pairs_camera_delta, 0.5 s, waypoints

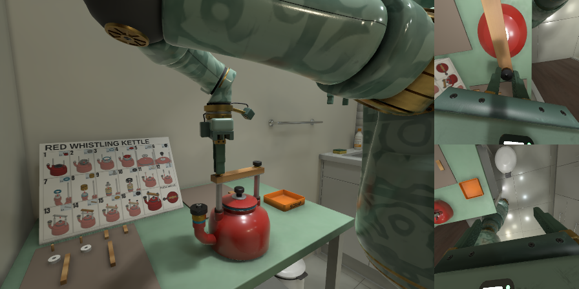R 499 -176 809, -2 99 15, 84 -7 53, 110. L 5 57 490, 1 99 13, 18 13 -98, 23. Base. Camera 345, 0 -99 -13

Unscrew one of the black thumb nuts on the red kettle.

R: position x=+0 y=+0 z=+0 | L: position x=+0 y=-1 z=+0 rotation rx=-0.8 ry=-63.7 rz=-8.2 grip=-5
